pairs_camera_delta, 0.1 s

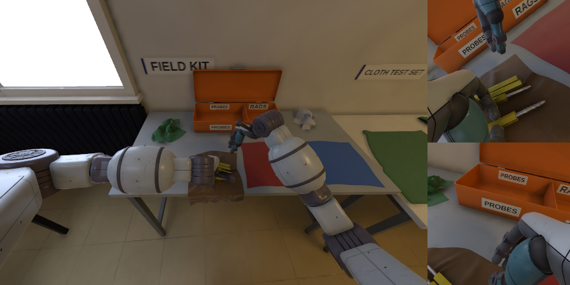R 92 26 761, -37 76 54, 0 -58 81, 15, tips 21 40 154, 30 75 155, 6 76 155. L -6 164 718, 0 71 70, -10 70 -71, 1, tips 24 -43 133, 27 -72 135, 9 -56 81. Base. Head 0 45. Camera 1447, 0 -71 -71

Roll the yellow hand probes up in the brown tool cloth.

R: grip=+1 thumb thumb_x=+0 thumb_y=+0 thumb_z=+0 index index_x=+0 index_y=+0 index_z=+0 middle middle_x=+0 middle_y=-1 middle_z=+0 | L: position x=+0 y=+0 z=+0 grip=-1 thumb thumb_x=+1 thumb_y=-2 thumb_z=+0 index index_x=+0 index_y=+3 index_z=-1 middle middle_x=+0 middle_y=+0 middle_z=+0 | base forward=+0 left=+0 turn_left=+0.0
